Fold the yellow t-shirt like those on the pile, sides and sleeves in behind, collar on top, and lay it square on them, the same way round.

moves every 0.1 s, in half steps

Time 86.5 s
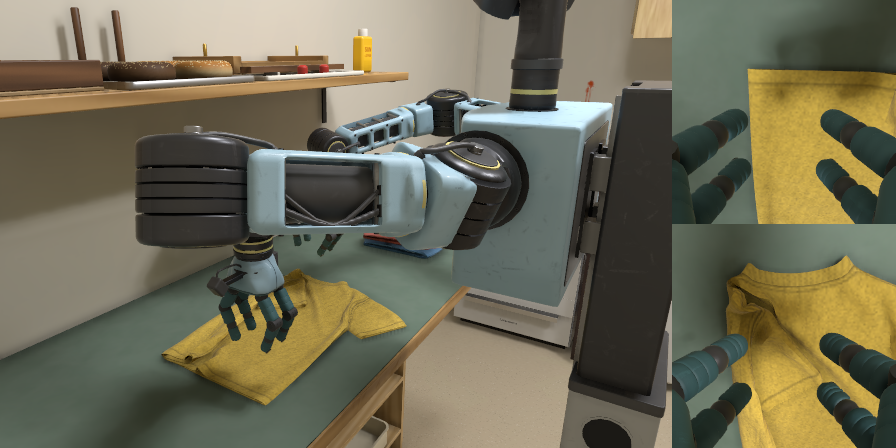C519 R487604514485598509584518448044t518470631i519530631m481530631r481470631e564536542 L469609426499600500415500553044t519530631i519470631m481470631r481530631e472532353

R504498498
L503500500
hold
hold
hold
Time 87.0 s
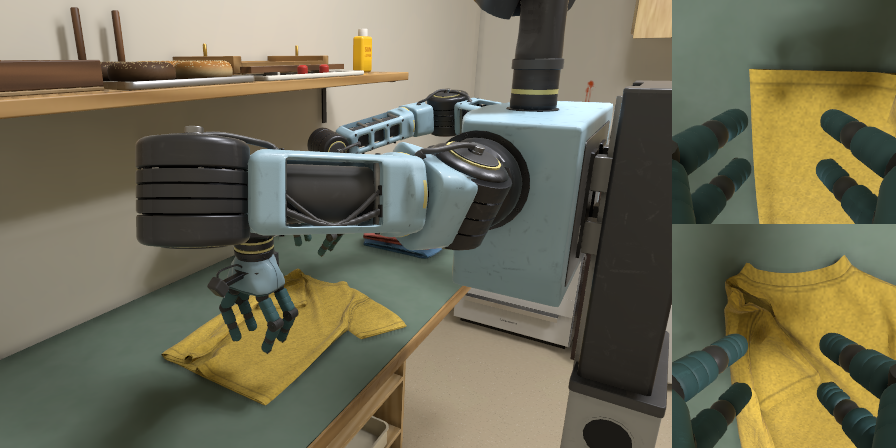C519 R488604514485598509584517448044t518470631i519530631m481530631r481470631e564536542 L469609426500600500415500553044t519530631i519470631m481470631r481530631e472532353

R498502496498500499500t500505500i500495500m500495500r500505500 L504502498t500501500i500499500m500499500r500501500
R492504491 L505506497
R484508487498500496500t500505500i500495500r500505500 L507510495
R480510484497500495500t500504500i500495500m500495500r500505500 L508514494
R475512483495500493500t500504499i500495499m500495499r500505499 L508516494
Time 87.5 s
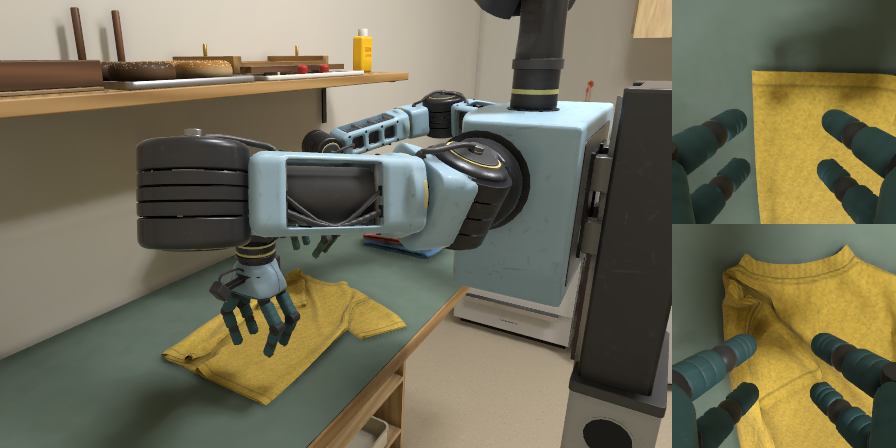C519 R485605512487599508584515448032t518476631i519524631m481525631r481475631e561537540 L470611425500600500415500552046t519531631i519469631m481469631r481531631e472532352

R474516479495500493500t500510497i500485496m500485496r500515496 L511518493
R472518477495500493500t500503499i500495499m500496499r500505499 L511520493
R471522476495500493500t500498501i500502501m500501501r500498501 L512522492
R469524478495500493500m500506502r500494502 L512524492
R469526478497500495500t500497501 L511526493
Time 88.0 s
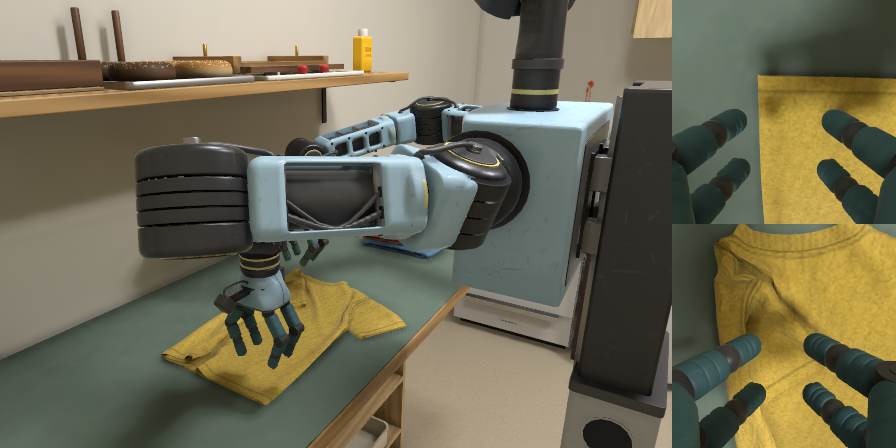C519 R480609508492600505585509448025t518478631i519520631m481520630r481480631e554540535 L471614424499600500415500553046t519531631i519469631m481469631r481531631e472534352

R472528477497500495500 L511528493
R474532479497500495500 L508528494
R475534480497500495500 L507530495e497518500
R478536482497500495500 L505530497e497520500
R481536485 L507528498e497520500
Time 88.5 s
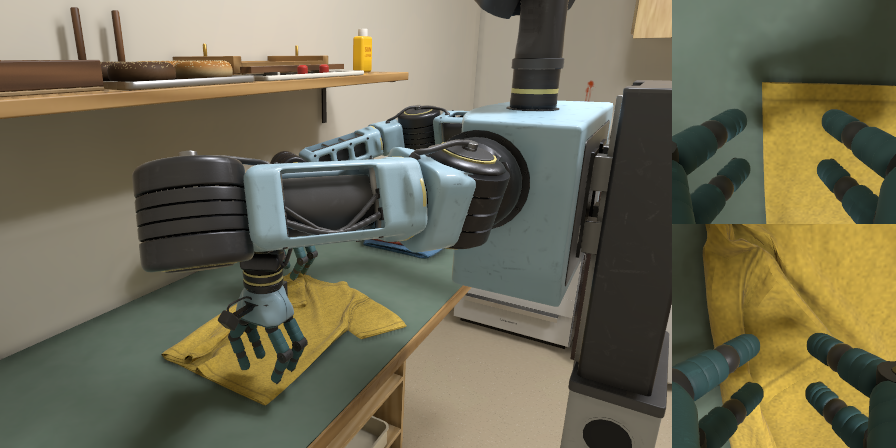C519 R474615504497600502585504447028t518478631i519522631m481522631r481478631e547544529 L473620423500600500415500553046t519531631i519469631m481469631r481531631e472537352

R484536487498500496500 L507528498
R489536488 L506526499
R490534490497500497500 L506526499
R492536491 L503526500
R494534492498500499500 L503524500
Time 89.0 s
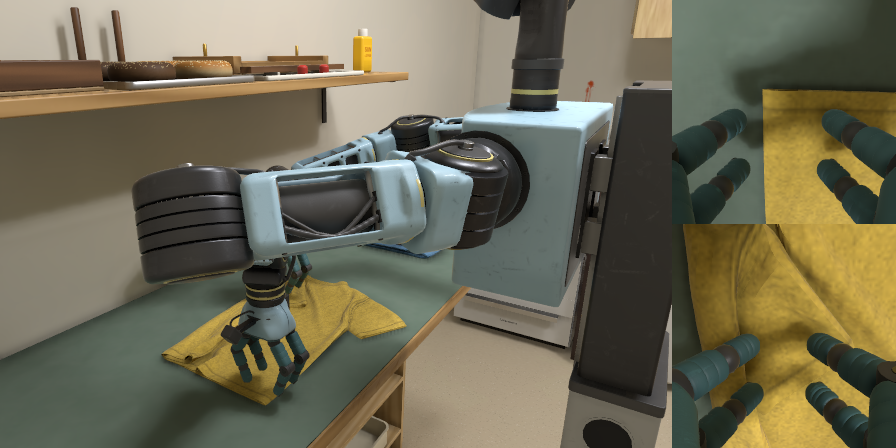C519 R471622502499600500585501447028t518478631i519522631m481522631r481478631e543548524 L473626423500600500415500553046t519531631i519469631m481469631r481531631e471539353

R497534495 L503522500
R498532496 L503520500
R500528497500500500500 L503516500
R501522498 L503514500
R501514498
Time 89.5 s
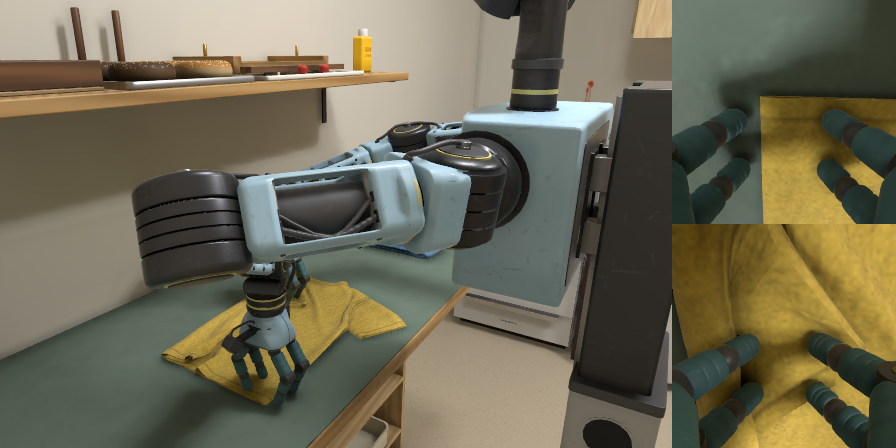C519 R470628501500600500585500447028t518478631i519522631m481522631r481478631e541552521 L473630423500600500415500553046t519531631i519469631m481469631r481531631e471541354

hold
hold
hold
Rt500505500i500495500m500496500r500505500 Lt500495500i500505500m500505500r500496500
hold
Ri500495500m500496500r500505500
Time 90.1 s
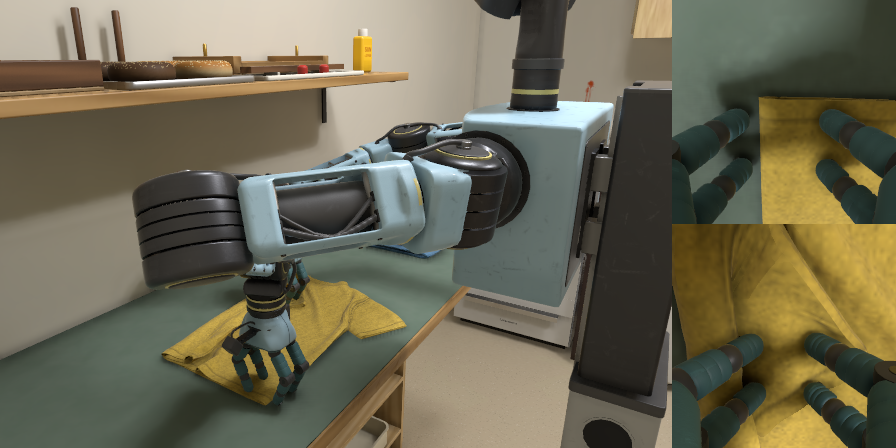C519 R470629501500600500585500447023t518481631i519520631m481520631r481481631e541552521 L473630423499600500415499553041t519529631i519472631m481472631r481529631e471541354

Rt500505500i500495500m500495500r500505500 Lt500495500i500505500m500505500r500496500
Rt500505500i500495500r500505500 Li500505500m500505500r500496500
Rt500505500i500495500m500495500r500505500 Lt500495500i500505500m500505500r500496500
Rt500505500i500494500m500495500r500505500 Lt500495500i500505500m500505500r500496500
Rt500505500i500494500m500495500r500505500 Lt500495500i500505500m500505500r500496500
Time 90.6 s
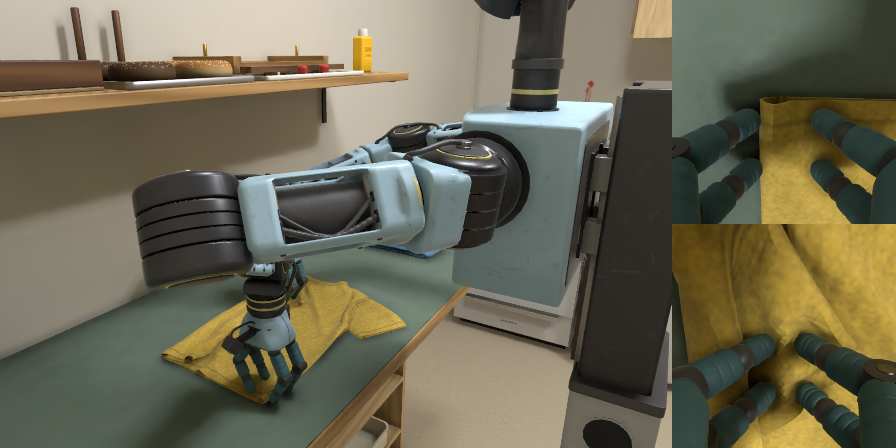C519 R470629501500600500585500447010t518487631i519513631m481515631r481487631e541552521 L473630423499600500415499553030t519524631i519478631m481478631r481526631e471541354

Rt500505500i500494500m500495500r500505500 Lt500495500i500505500m500505500r500496500
Rt500505500i500494500m500495500r500506500 Lt500495500i500505500m500505500r500501500
Rt500505500i500494500m500495500r500506500 Lt500495500i500505500m500505500
Rt500505500i500494500m500495500r500506500 Lt500500499i500505500m500505500
Rt500506499i500493499m500495500r500506499 L504502498500500497500t500500499i500505500m500505500
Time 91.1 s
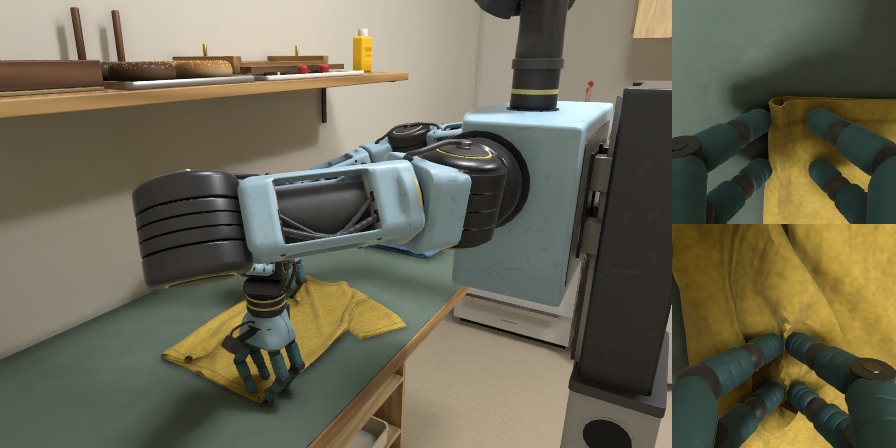C519 R470629501500600500585500447000t518492632i519509633m481509632r481492632e541552521 L473630423499600500415499553021t519522632i519485631m481485631r481525631e471541354

Rt500504499i500497499m500494500r500507499 Li500505500m500505500
Rt500503499i500497498m500493499 Li500505500m500505500
Rt500504498i500494497m500496498r500505498 Lt499500500i500505500m500505500
Rt500515493i500478489m500481490r500520489 Li500505500m500505500
Rt500524486i500465477m500467478r500534477 Li500505500m500505500
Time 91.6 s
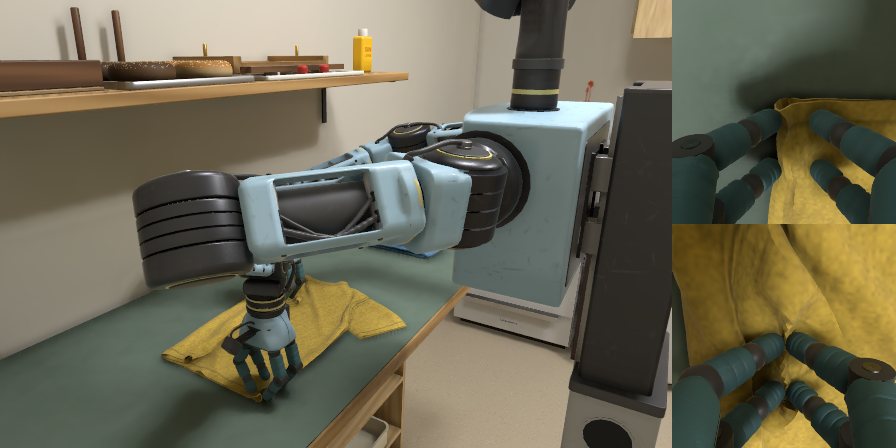C519 R470629501500600500585500447000t518493632i519509633m481509633r481493633e541552521 L473630423500600500415500553015t518523631i519492631m481492631r481526631e471541354

Rt500530480i500457466m500459467r500541466 Li500505500m500505500
Li500505500m500505500
Rr500541466 Li500505500m500505500
Lt500495499i500507497m500508497r500492499
Lt501484495i500521486m500522486r500476492
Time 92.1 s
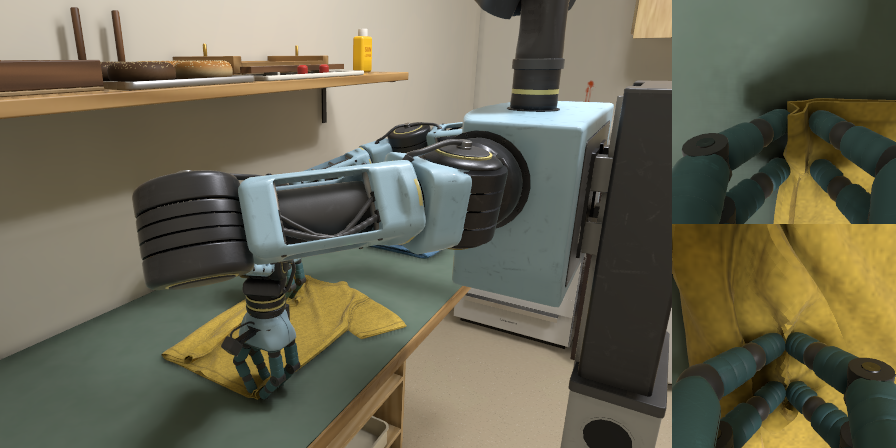C519 R470629501500600500585500447000t518493632i519508633m481509632r481493633e541552521 L473630423500600500415500553009t518523631i519498631m481497631r481526631e471541354

Lt501474489i500532474m500532474r500462482
Lt500474487i500532472m500531472r500462478
L503500500i500531473r500464480
Lt500475488
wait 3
R504498501
R506494499
R508488499
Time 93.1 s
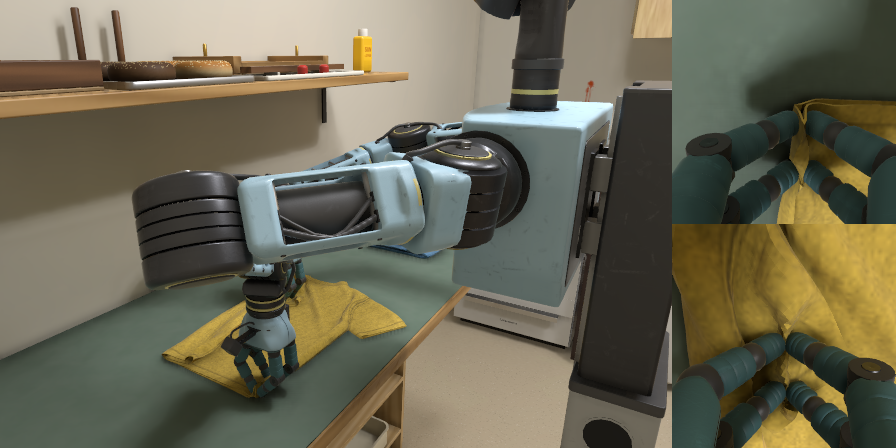C519 R471629501500600500585500447000t518493632i519508633m481509632r481493633e541552521 L473630423500600500415500553000t518518630i519503628m481503628r481519629e471541354

R510484498
R513484497
R514488496
R515492497
R518494497
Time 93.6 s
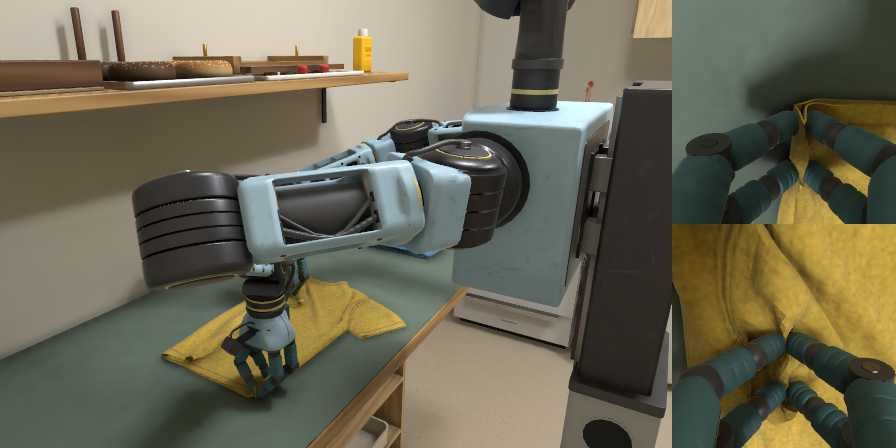C519 R472627500500600500585500447000t518493632i519508633m481509632r481493633e543550523 L473630423500600500415500553000t518518630i519503628m481503628r481519629e471541354

R521496496
R524498496
R525498495
R525500495
R526500493
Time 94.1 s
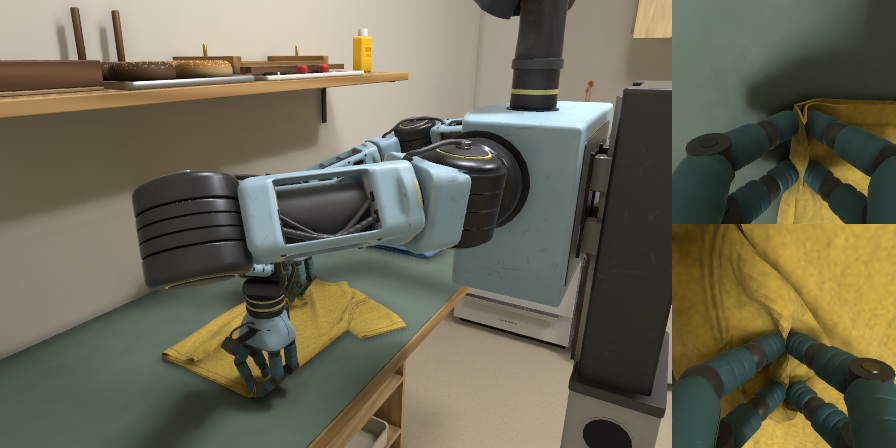C519 R476626499500600500585501447000t518493632i519508633m481509632r481493633e545550526 L473630423500600500415500553000t518518630i519503628m481503628r481519629e471541354

R528500494498500499500
R528498494
R525498495
R521498496
R519500495
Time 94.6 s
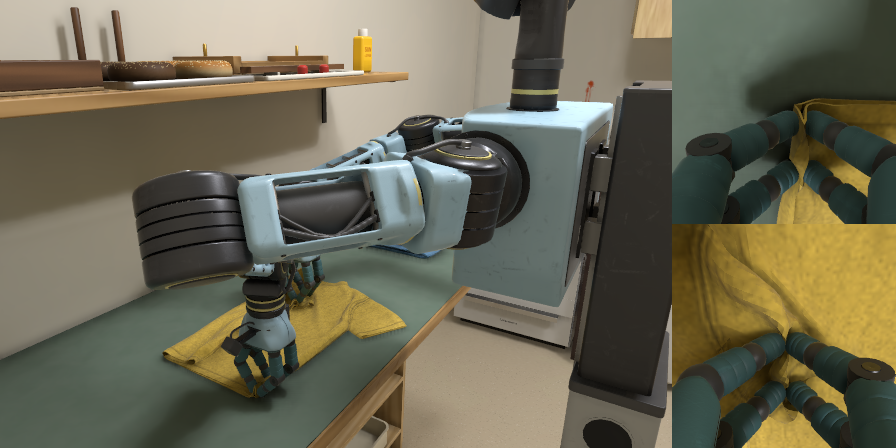C519 R481626498500600500585500447000t518493632i519508633m481509632r481494633e547549529 L473630423500600500415500553000t518518630i519503628m481503628r481519629e471541354

hold
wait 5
R503498500i500458467
Rt500524484i500463473m500464474r500535473
R504496498t500505494i500485490m500486490r500513490
Rt500483499i500513498m500513498r500485498
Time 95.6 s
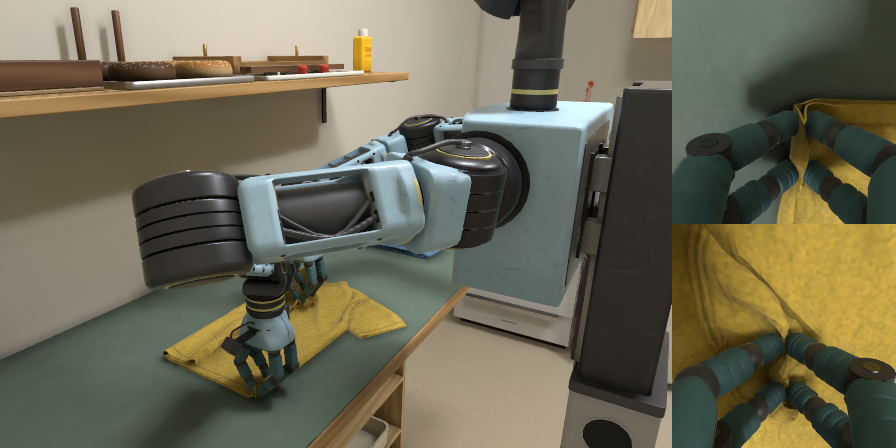C519 R482626498500600500585500447000t518492631i519507631m481509631r481493631e548549530 L473630423500600500415500553000t518518630i519503628m481503628r481519629e471541354

R506496499t500478500i500522499m500521499r500477499
R506496499t500475501i500527500m500525500r500473500
R506496499t500487500i500517500m500516500r500483500
R504496498t500496500i500507500m500506500r500493500
Rt500501500i500501500r500499500
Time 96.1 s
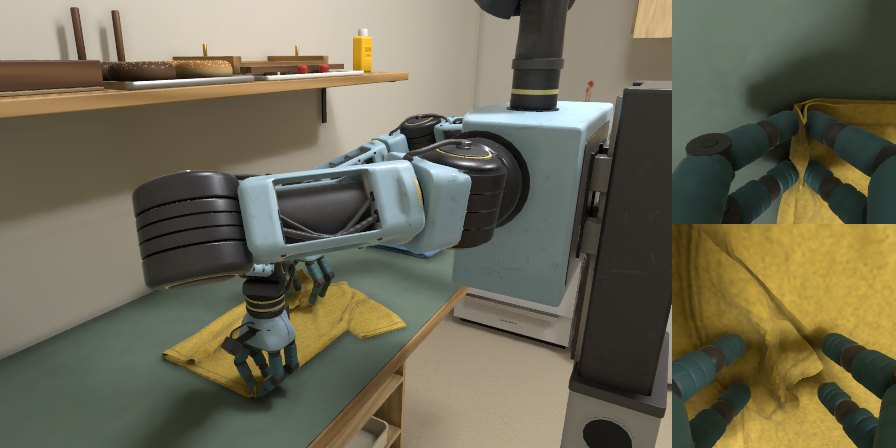C519 R483626498500600500585500447046t519469631i519531631m481531631r481469631e549549530 L473630423500600500415500553000t518518630i519503628m481503628r481519629e471541354

Rr500501500
Rt500501500
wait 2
R504490501
R507478501
R509466502
R512458502
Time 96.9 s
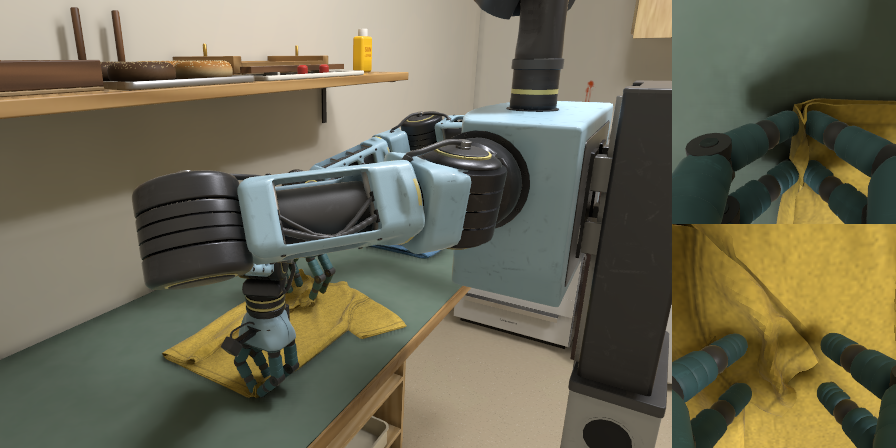C519 R483622498500600500585500447045t519470631i519531631m481531631r481470631e549547531 L473630423500600500415500553000t518518630i519503628m481503628r481519629e471541354

R519454502
R523452503
R533452504
R542452506
R553454507
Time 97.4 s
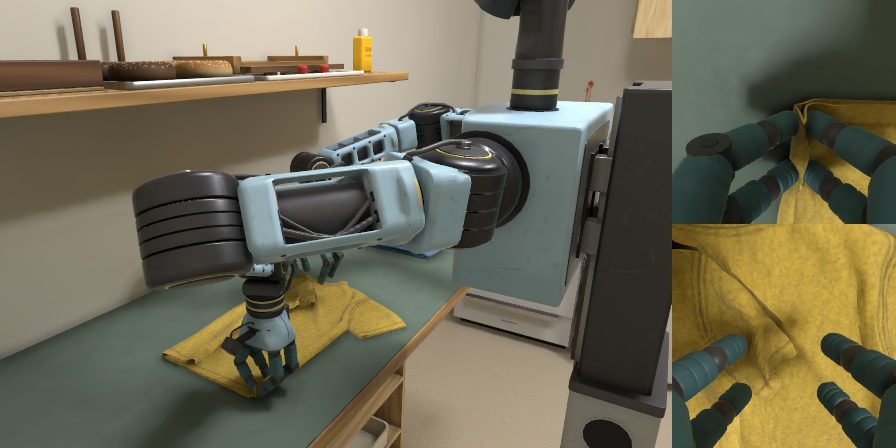C519 R488613498500600500585500447045t519470631i519531631m481531631r481470631e553543535 L473630423500600500415500553000t518518630i519503628m481503628r481519629e471541354

R562456506500500500500
R569462507
R575466507e553472533
R575474507e553478530
R573478505
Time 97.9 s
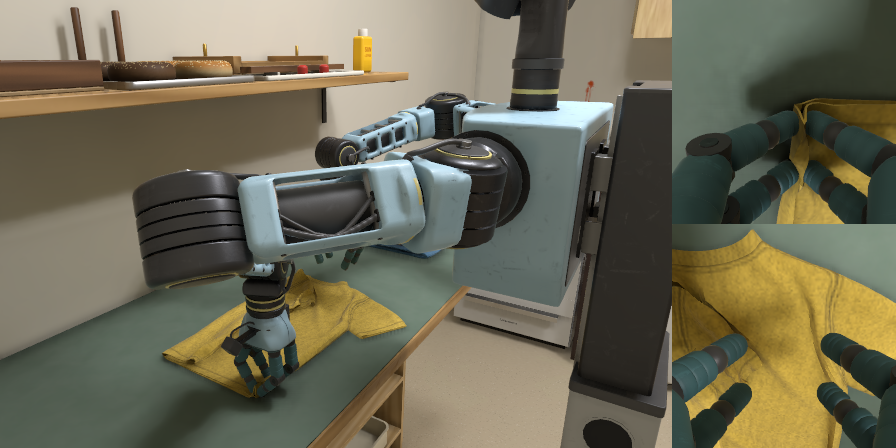C519 R501607500499600500585501447045t519470631i519531631m481531631r481470631e563538542 L473630423500600500415500553000t518518630i519503628m481503628r481519629e471541354

R570482503
R566484502
R561488501
R556492501
R548494501
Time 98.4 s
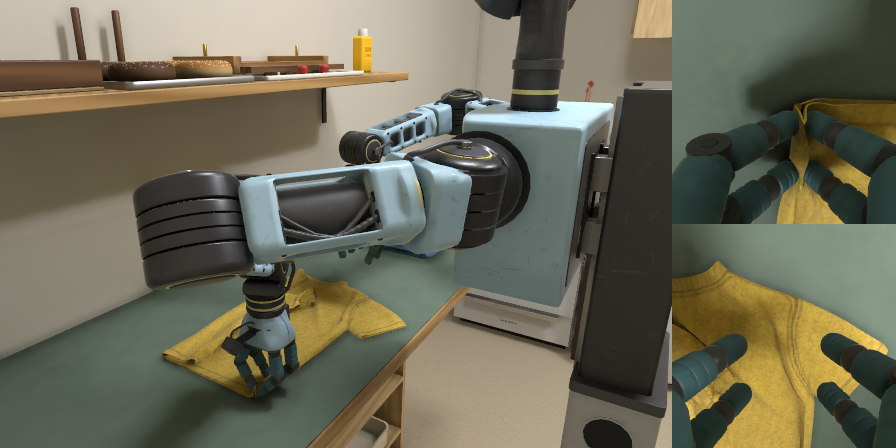C519 R513604500499600500585501447045t519470631i519531631m481531631r481470631e572536546 L473630423500600500415500553000t518518630i519503628m481503628r481519629e471541354

R540496499
R527498499
hold
hold
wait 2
R505502494
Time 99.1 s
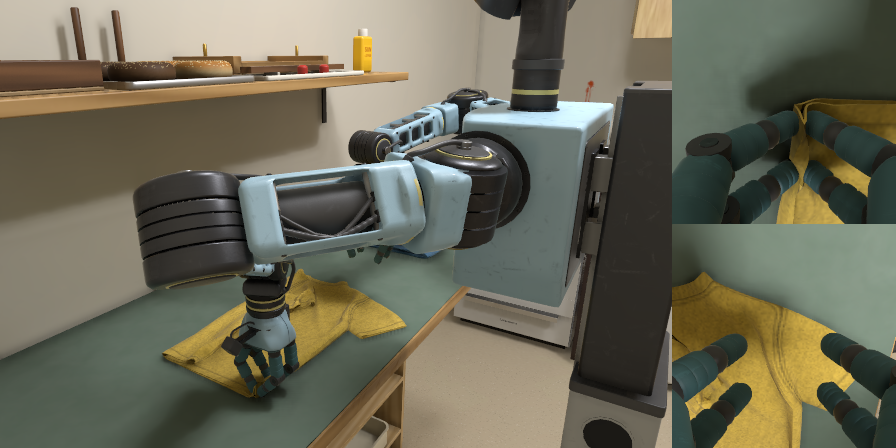C519 R517604500500600500585500447045t519470631i519531631m481531631r481470631e576536547 L473630423500600500415500553000t518518630i519503628m481503628r481519629e471541354

R507504488
R511508480
R515510476
R517514470
R518516468
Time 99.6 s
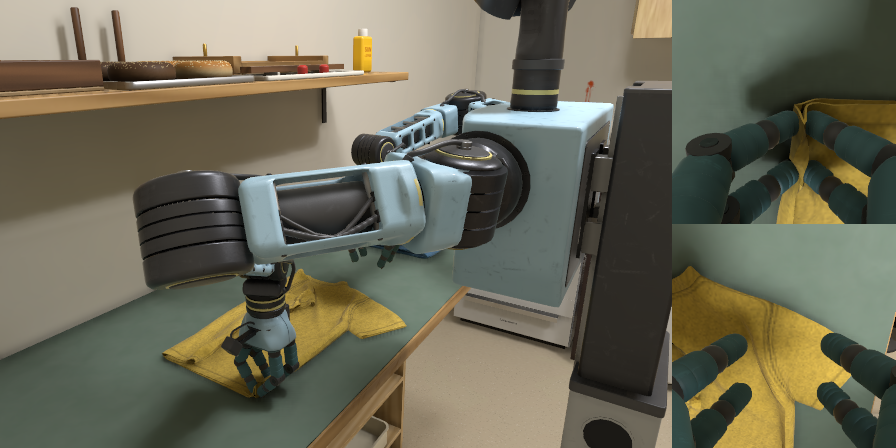C519 R518605497500600500585500447045t519470631i519531631m481531631r481470631e575537547 L473630423500600500415500553000t518518630i519503628m481503628r481519629e471541354

R519520464
R519522464
R520526462
R522528464
R522530464
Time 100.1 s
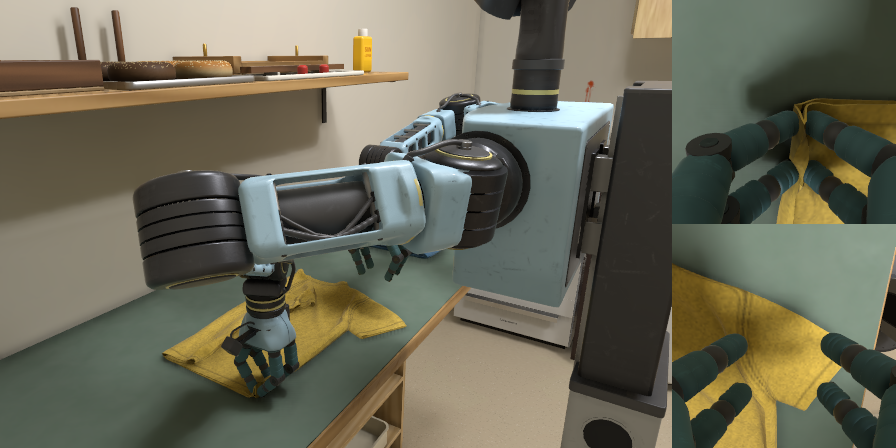C519 R522610490500600500585500447045t519470631i519531631m481531631r481470631e572539546 L473630423500600500415500553000t518518630i519503628m481503628r481519629e471541354

R522532464
R521534465
R521536468
R521538471
R520538472e480518489
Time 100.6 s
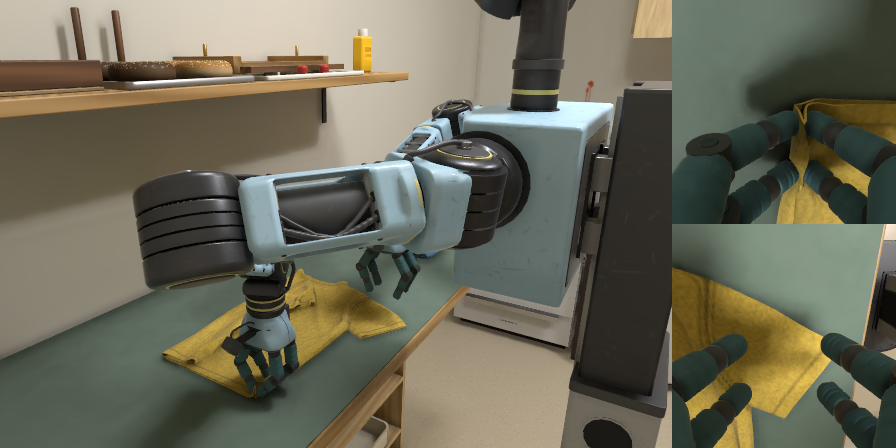C519 R526617484500600500585500447045t519470631i519531631m481531631r481470631e568543544 L473630423500600500415500553000t518518630i519503628m481503628r481519629e471541354

R520538472e480518489
R519538474e480516489
R516538480
R514538486
R509536492
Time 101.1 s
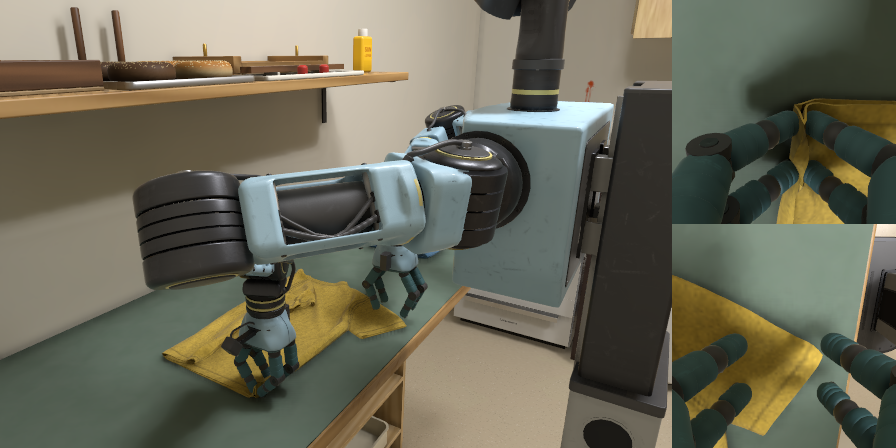C519 R529624479500600500585500447045t519470631i519531631m481531631r481470631e565546542 L473630423500600500415500553000t518518630i519503628m481503628r481519629e471541354

R505534497
R504528498
R501524498
R501516498
hold
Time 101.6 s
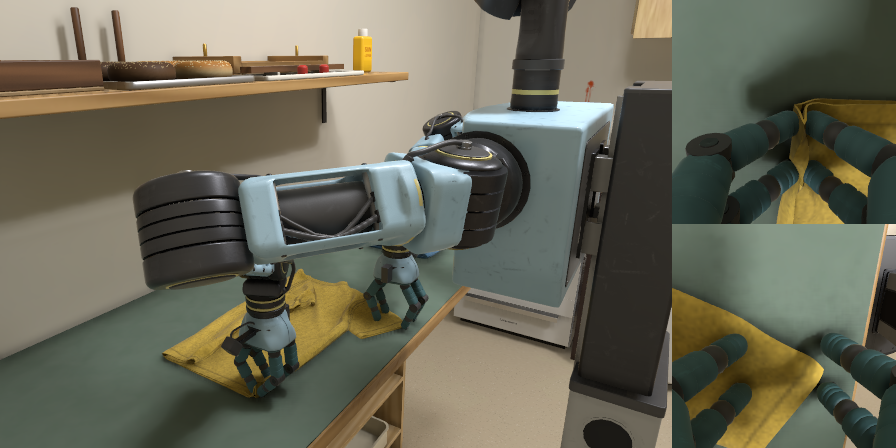C519 R529630479500600500585500447045t519470631i519531631m481531631r481470631e564549542 L473630423500600500415500553000t518518630i519503628m481503628r481519629e471541354

hold
hold
Rt500505500i500495500m500495500r500504500
hold
Rm500495500r500504500
Rt500505500i500495500m500495500r500504500
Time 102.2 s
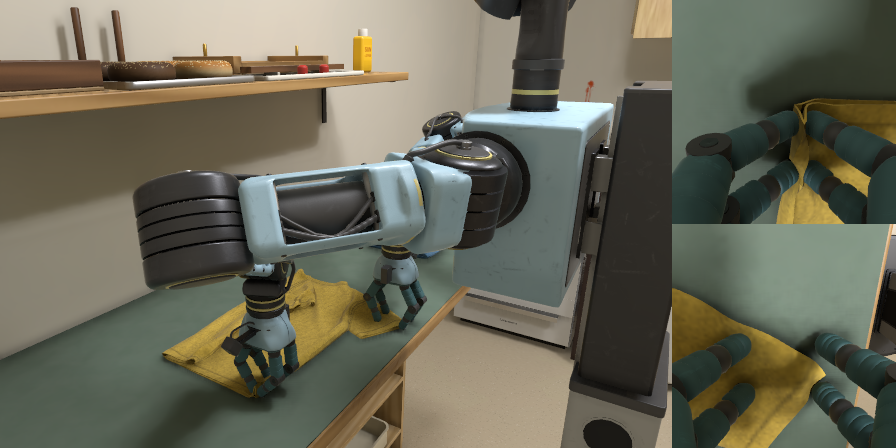C519 R529630479499600500585501447038t519472631i519527631m481526631r481472631e564549542 L473630423500600500415500553000t518518630i519503628m481503628r481519629e471541354

Rt500505500m500495500r500504500
Rt500505500i500496500m500495500r500504500
Rt500500499i500496500m500495500r500504500
Rt500499500i500496500m500495500r500504500
Ri500496500m500495500r500504500
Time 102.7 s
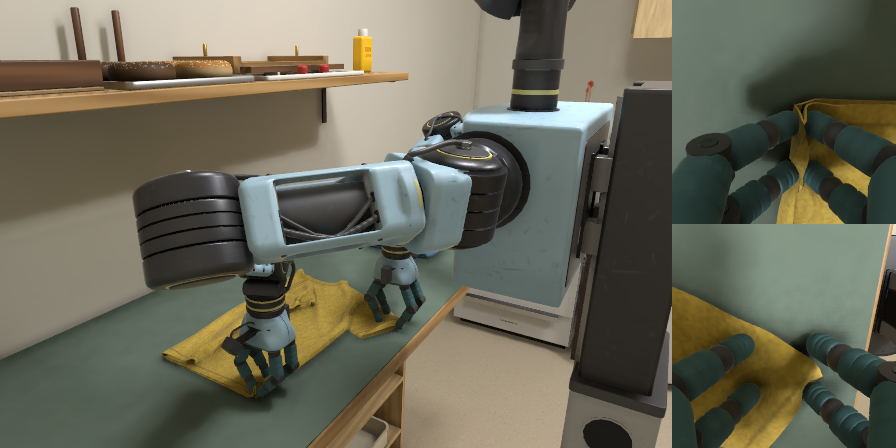C519 R529630479499600500585501447031t519474631i519521631m481520631r481476631e564550542 L473630423500600500415500553000t518518630i519503628m481503628r481519629e471541354

Ri500496500m500495500r500500501
Ri500496500m500495500
Ri500496500m500495500
Ri500496500m500495500
Ri500496500m500495500r500500499
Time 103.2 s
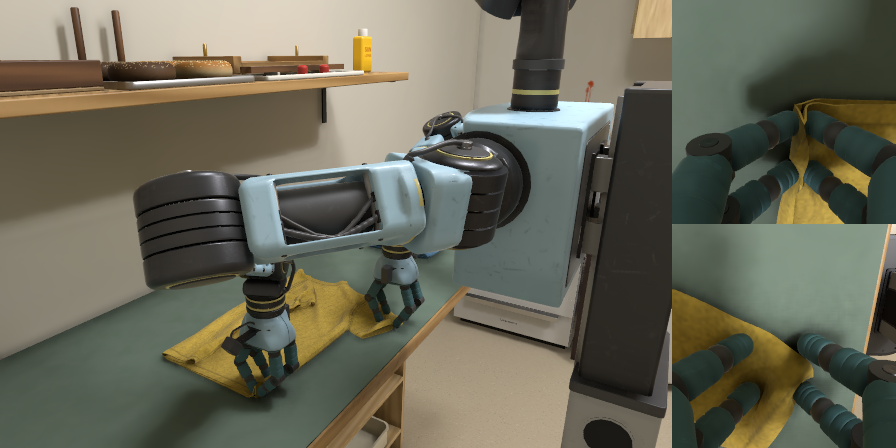C519 R529630479499600500585501447026t519473631i519516631m481513631r481475632e564549542 L473630423500600500415500553000t518518630i519503628m481503628r481519629e471541354

Ri500496500m500495500
Ri500501500m500495500
Rm500495500
Rm500495500r500499500
Rm500495500
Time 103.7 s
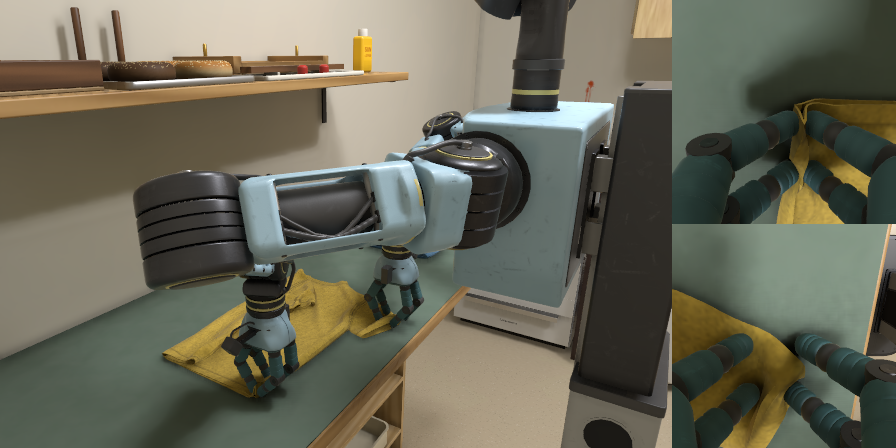C519 R529630479500600500585501447025t519473631i519515631m481506631r481475631e564550542 L473630423500600500415500553000t518518630i519503628m481503628r481519629e471541354

Rm500495500
Rt500501500m500498499
Rt500512497i500484494m500485492r500516496
Rt500522492i500470484m500473480r500532487
Rt500529487i500463474m500467471r500540478
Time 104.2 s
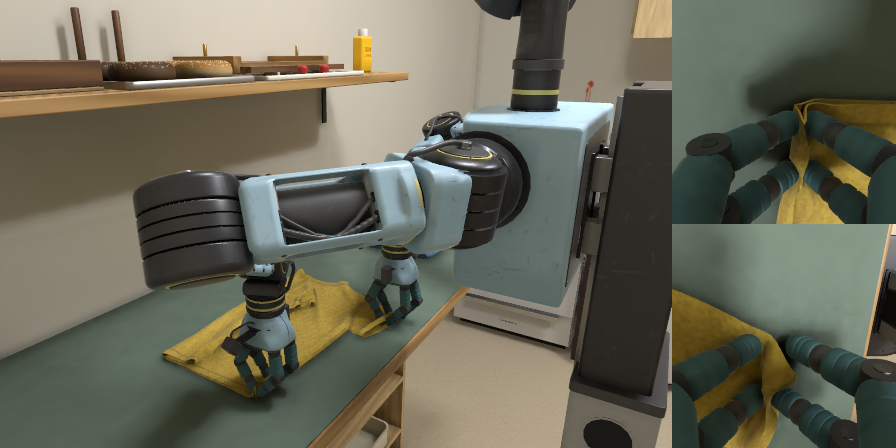C519 R529630479500600500585500447004t519483629i519503627m481497628r481481630e564550542 L473630423500600500415500553000t518518630i519503628m481503628r481519629e471541354

Rt500522490i500472480m500468473r500538478
Ri500475482
hold
hold
Rr500538478
Rm500468472
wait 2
R502494501 L503498500
R497488503 L502496501
R495482503 L499492502498500499500
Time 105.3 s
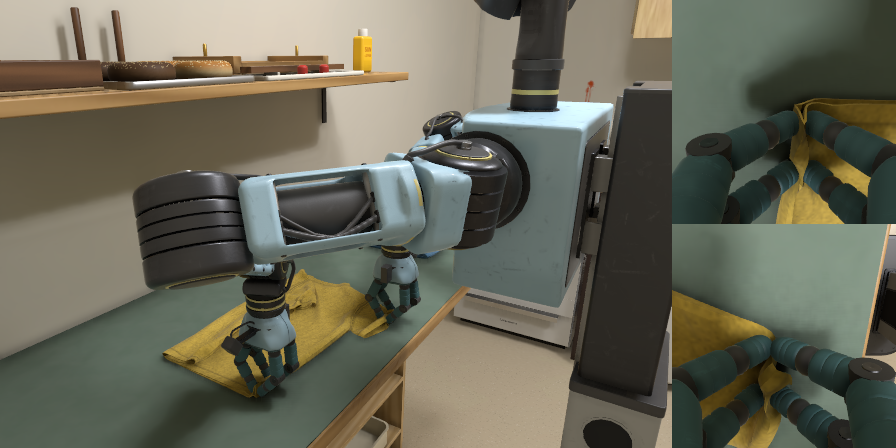C519 R529629479500600500585500447000t519486628i519500625m481497628r481481630e564549542 L473630423500600500415500553000t518518630i519503628m481503628r481519629e471541354

R492478506498500499500t500520490i500475481 L497490503
R489472507 L497486503
R488470508500500497500 L497486503498500499500
R484466510500500497500 L496484505500500497500
R483466512500500497500 L493482505498500496500
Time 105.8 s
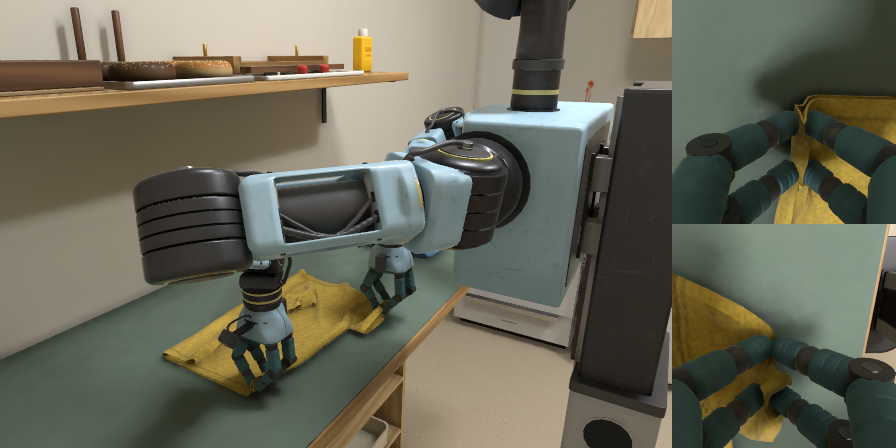C519 R526624480501600499585498447000t519486628i519500625m481497628r481481630e565547542 L472628423501600499415502553000t518518630i519503628m481503628r481519629e470540354

R479462514497500497500 L492482506
R477462515 L492482506497500497500
R473462517497500497500 L491482508497500497500
R471462520 L489482507497500497500
R467462522500500497500 L488480508498500496500
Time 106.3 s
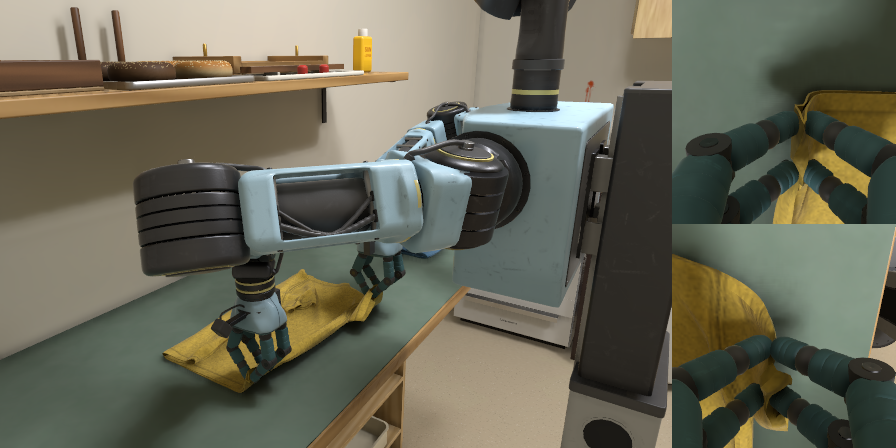C519 R522618483503600498585496447000t519486628i519500625m481497628r481481630e565543543 L471625425504600498415504553000t518518630i519503628m481503628r481519629e470539356

R464464522498500496500 L485482509498500496500
R461466525 L484482510498500496500
R459468526498500496500 L484484510498500496500
R456472529 L483486512498500496500
R455476530498500496500e485488493 L484488513498500496500
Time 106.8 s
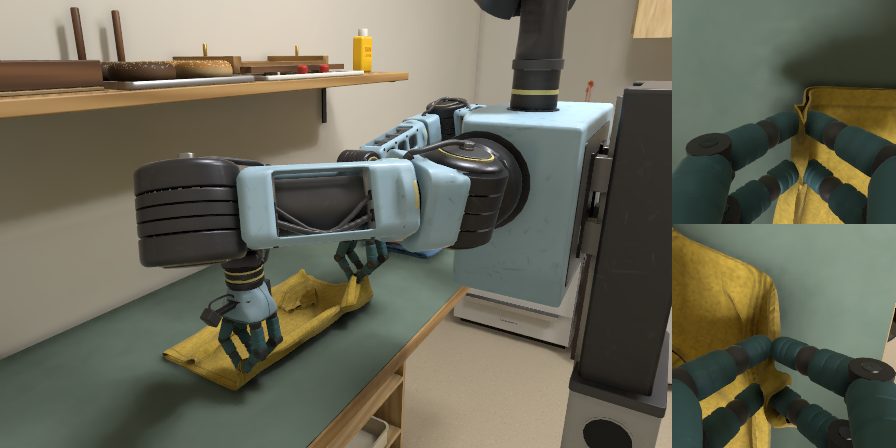C519 R514611488506600497585493447000t519486628i519500625m481497628r481481630e564541542 L467621426506600496415507553000t518518629i519503628m481503628r481519629e469538357

R452480530e485488490 L483490512495500496500
R452486530497500497500 L483492512
R452492530 L483496512497500497500
R451496532498500499500 L481496513498500496500
R452502530500500497500 L481498513498500496500
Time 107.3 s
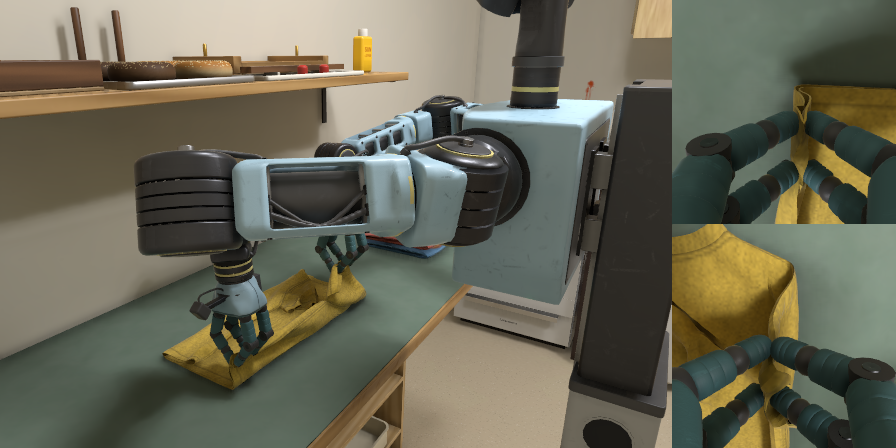C519 R504609494508600495585491448000t519486628i519500625m481497628r481481630e561540541 L464620429509599494416511552000t518518629i519503628m481503628r481519629e468537361

R452506530498500496500 L481500513498500496500
R453512529 L483504512498500496500
R456516529498500499500 L483506512498500496500
R457520527498500499500 L484508510498500496500
R461524525498500499500 L484510510497500497500
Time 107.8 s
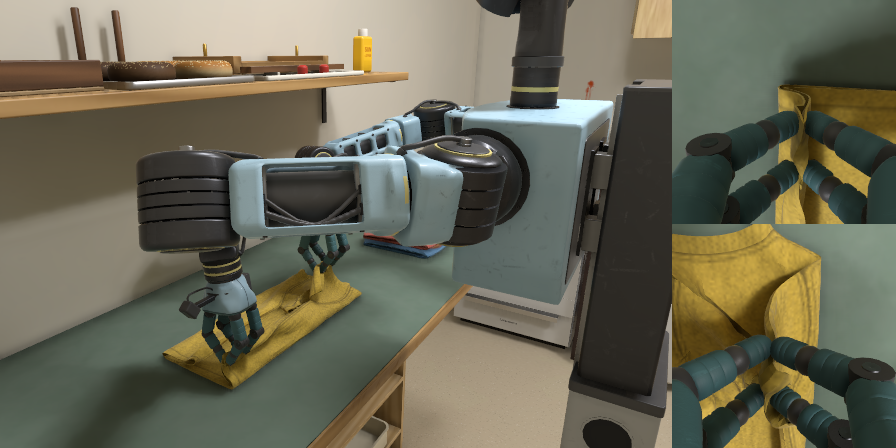C519 R494611500511599494584488448000t519486628i519500625m481497629r481481630e556542537 L459621431513599493416515552000t518518629i519503628m481503628r481519629e467538365

R463528524498500499500 L487510510497500497500
R465530523498500499500 L488512508497500497500
R470532522498500499500 L489512507498500496500
R472532518500500497500 L489514507
R475532515 L492512506498500496500
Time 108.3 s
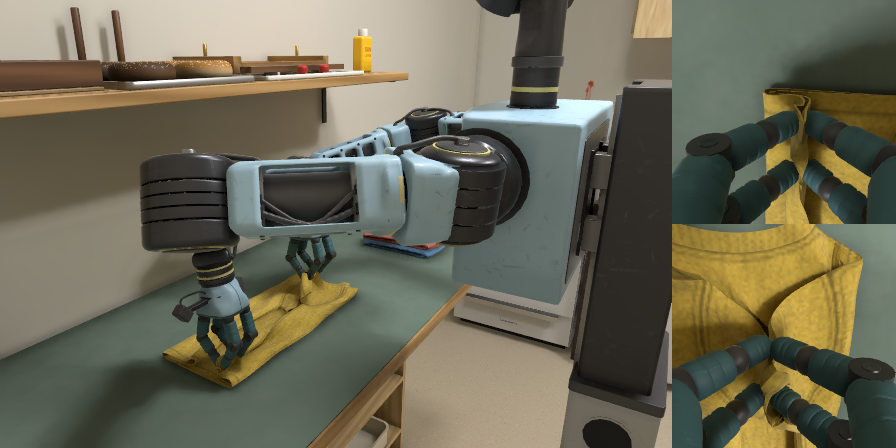C519 R487617504513599492584485448000t519486628i519500625m481497629r481481630e552545533 L457624433515598491416517552000t518518629i519503628m481503628r481519629e466539369

R479532514498500499500 L492512506
R483532512498502499500 L495512506
R486528511 L496512505498500499500
R487526510498500499500 L496512505498500499500
R488524508 L496510502498500499500
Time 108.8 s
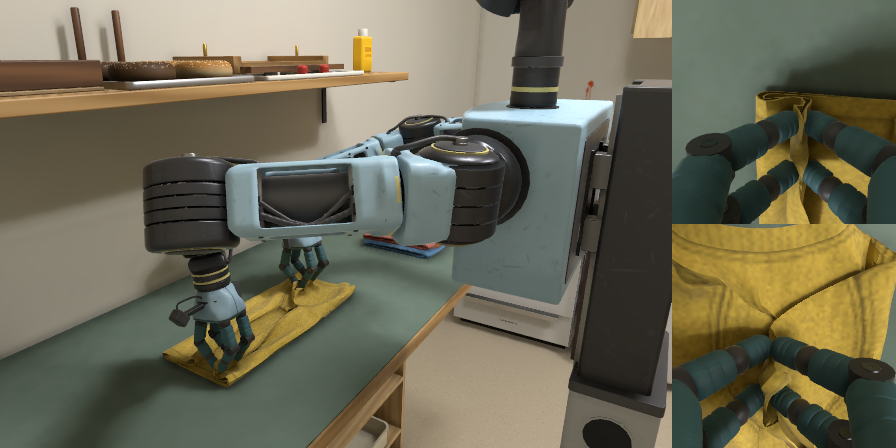C519 R484623506514599491584483448000t519486628i519500625m481497628r481481630e548549530 L455626434517598490417519552000t518518629i519503628m481503628r481519629e465541372

R491522505 L497508503498500499500
R493518505 L499506502498500499500
R497512503500500500500 L500504500
hold
R502502501
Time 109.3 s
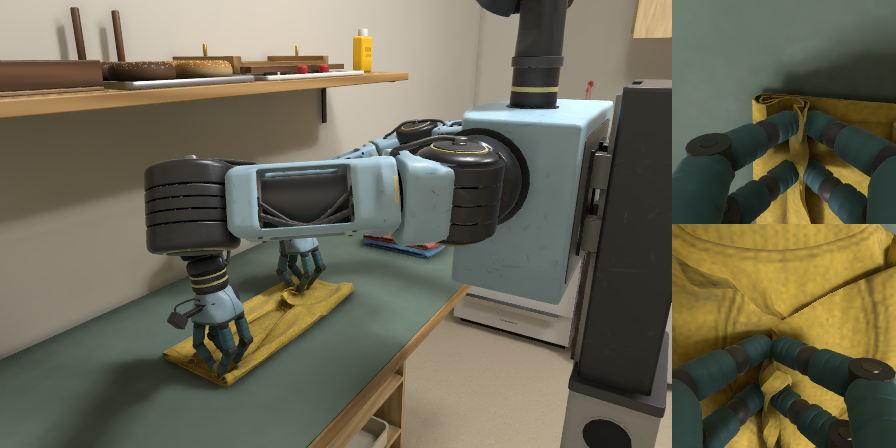C519 R482626507515599491584483448000t519486628i519500625m481497628r481481630e547551528 L455628434517598489417520552000t518518629i519503628m481503628r481519629e465542373

hold
L502500501
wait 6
Rt500519491i500476482m500469473 Lt500476488i500530474m500529474r500465480
Rt500510496i500489493m500483487r500526488 Lt500485494i500516487m500515487r500476489
Rt500494501i500513503m500513500r500504498 Lt500501500i500487500m500487501r500497499
Rt500484503i500530506m500533503r500489501 Lt500512502i500468503m500468503r500511502
Rt500482503i500534505m500536502r500486501 Lt500516502i500465503m500465503r500515502
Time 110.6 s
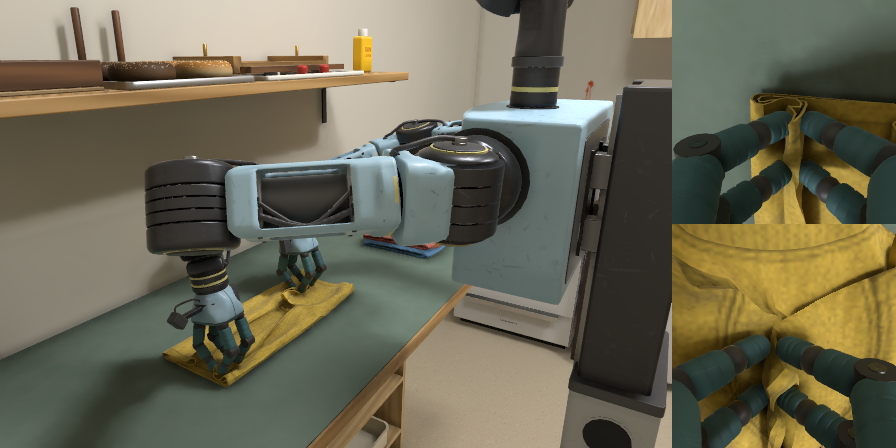C519 R482627507515599491584483448011t519481629i519508628m481506629r481482629e547551527 L455628434517598489417520552010t518519630i519493629m481493629r481518629e465542374

Rt500487502i500525503m500529501r500485502 Lm500470501r500516502
Rt500495501i500511501m500513500r500492501 Lt500505500i500488500m500487500r500508501
Rm500503500r500497500 Lm500497500
hold
R502498501t500501500 Lr500499500
R499496502 L500496500r500499500
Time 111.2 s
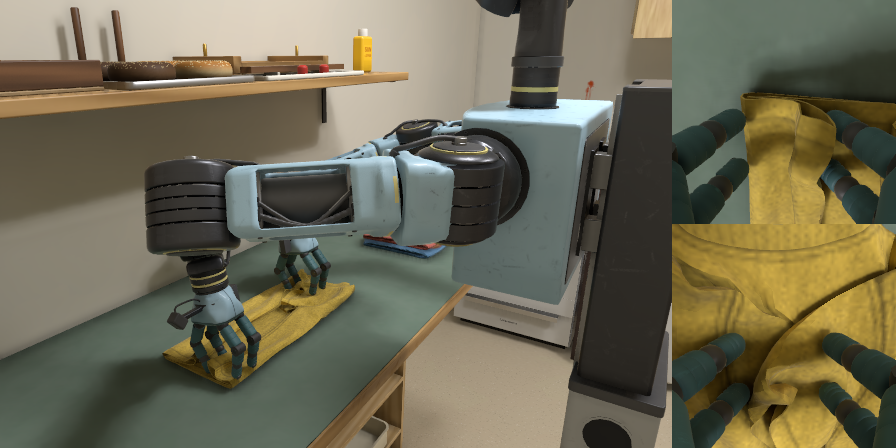C519 R482627507515599491584483448047t519468631i519532631m481532631r481468631e547551527 L455628434517598489417521552047t518532631i519468631m481468631r481532631e465542374

R497494503 L499494502
R495492503 L495492503
R493492505 L495492503
R493492505 L493492505
R493492505 L496492505
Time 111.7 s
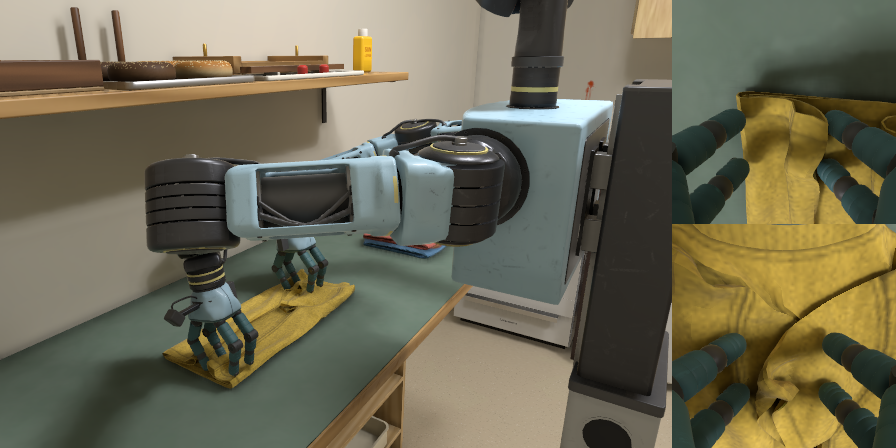C519 R481625508515598491584483448047t519469631i519532631m481532631r481468631e546551527 L453627435517598489417521552047t518532631i519468631m481468631r481531631e465541374

R493492505 L496492505
L497494503500500500500
hold
hold
hold
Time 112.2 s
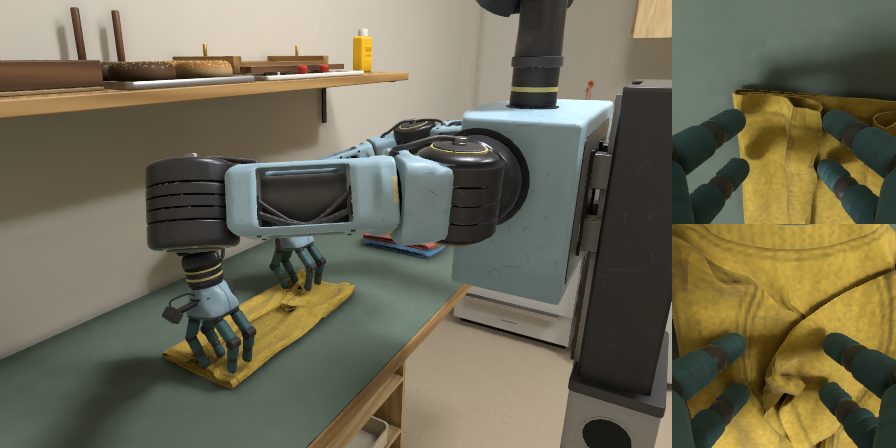C519 R480625509515599491584483448047t519469631i519532631m481532631r481468631e545551526 L453626436518598489417521552047t518532631i519468631m481468631r481531631e465541375

hold
R499492502502500501500 L499494502
R495486503502500504500 L496488502502500501500
R491480505505500507500 L493482505502500504500
R488474508505500509500 L493476505503500505500
R488470508507500511500 L492470506504500508500
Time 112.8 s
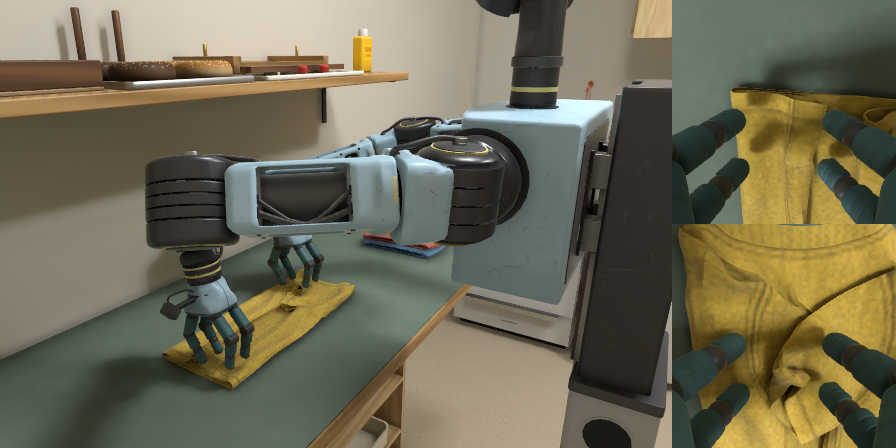C519 R478622510512599493584486448047t519469631i519532631m481532631r481468631e545549526 L451624436516598490417519552047t518532631i519468631m481468631r481531631e465540374

R491466508507500513500 L491466505504500508500
R495464506509500515500r500501500 L495464503505500509500e502480491
R501462506509500515500 L498464499507500511500e504478483
R506460508509500515500e521472525 L499462494507500511500
R511460512509500515500 L500462490508500512500
